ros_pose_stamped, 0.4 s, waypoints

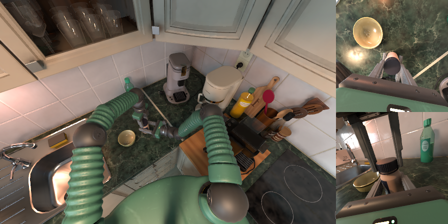R 601 -29 60, 63 76 -17, 77 -64 0, 52. L 591 -41 116, 0 0 -100, 74 -67 0, 50. Base. Camera 103 -27 878, 54 -20 -81, -35 -94 0
right_pose: {position: {x: 0.6007, y: -0.0294, z: 0.0600}, orientation: {x: -0.692, y: -0.328, z: -0.583, w: 0.273}}
right_gripper: {position: 0.0523}
left_pose: {position: {x: 0.5905, y: -0.0411, z: 0.1160}, orientation: {x: 0.913, y: 0.408, z: -0.002, w: 0.002}}
left_gripper: {position: 0.0497}
base: {forward: 0.0000, left: 0.0000, turn_left: 0.000}

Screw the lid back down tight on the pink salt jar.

right_pose: {position: {x: 0.6017, y: -0.0293, z: 0.0594}, orientation: {x: -0.693, y: -0.327, z: -0.581, w: 0.272}}
right_gripper: {position: 0.0428}
left_pose: {position: {x: 0.5905, y: -0.0406, z: 0.1152}, orientation: {x: 0.977, y: 0.215, z: -0.003, w: 0.000}}
left_gripper: {position: 0.0402}
base: {forward: 0.0000, left: -0.0002, turn_left: 0.000}
